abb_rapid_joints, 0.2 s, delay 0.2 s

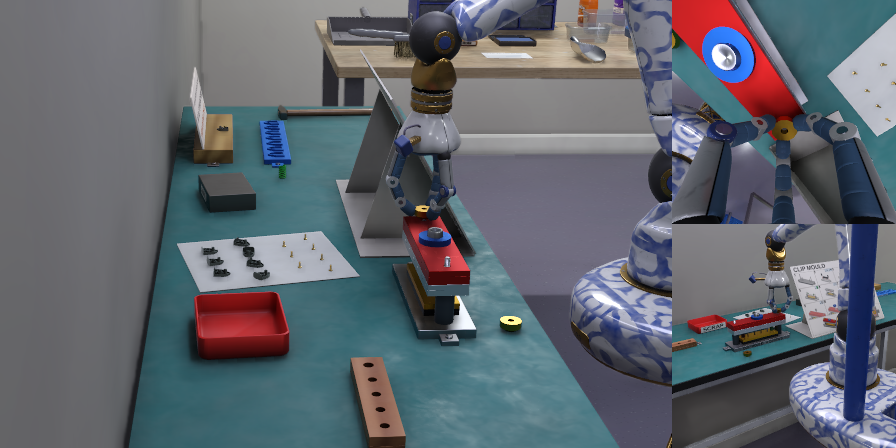R joints 46 14 46 108 -11 63 75, 458 -46 114, 1 0 -100, 32 -95 0, 23, tips 0 -19 146, 17 10 145, -17 9 145. Torso joints 399. Base. Camera 941 1386 623, -22 -92 -34, -97 23 2
MoveAbsJ [46.3,13.7,45.6,107.7,-11.1,62.5,75.1], vmax, fine, tool0;
g_MoveTo 22.9;
Set_thumb [0.0,-19.2,145.6];
Set_index [16.7,10.4,145.3];
Set_middle [-17.4,8.8,145.3];
Set_torso [399.1];
Set_base [0.0,0.0,0.0];

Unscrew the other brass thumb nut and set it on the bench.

MoveAbsJ [55.1,16.9,57.1,107.2,-15.7,64.1,24.3], vmax, fine, tool0;
g_MoveTo 8.2;
Set_thumb [0.0,-8.8,141.1];
Set_index [3.3,1.7,138.6];
Set_middle [-2.5,3.8,138.3];
